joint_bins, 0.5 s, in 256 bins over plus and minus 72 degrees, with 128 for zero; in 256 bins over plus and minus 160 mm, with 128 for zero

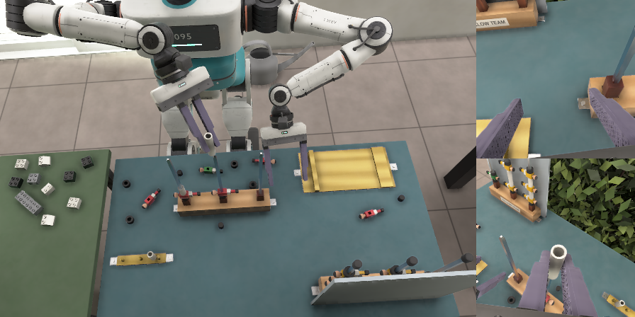R joints 134 15 -102 99 -84 57 58, 503 88 1092, 60 38 -71, 53 -84 0, 17. L joints 99 71 -124 140 -156 69 96, 458 293 796, 70 10 -71, 14 -99 0, 95. Torso joints 249. Base. Camera 943 182 1835, -47 -3 -88, 1 100 -4

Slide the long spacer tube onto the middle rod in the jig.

128 126 128 127 127 128 129 0 128 134 128 126 128 123 123 188 128 128 128 128
